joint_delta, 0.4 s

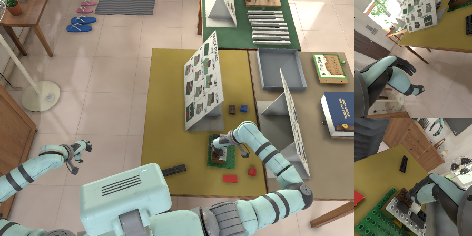R joints 10 74 -9 107 125 -78 -35, 396 -350 869, 0 0 -100, 31 95 0, 0, tips 11 42 102, 17 39 104, 4 40 104. L joints 55 79 -47 128 86 -66 50, 448 201 959, 0 0 -100, -82 57 0, 39, tips 12 -13 104, 18 -65 105, 3 -65 105. Torso joints 237. Base. Camera -76 -69 2014, 50 -10 -86, -20 -98 0

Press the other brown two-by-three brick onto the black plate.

R504515510493505510525508t501485502i501513501m500512501 L499499500500499500500501t500500500i500499500m500499500 B500500500
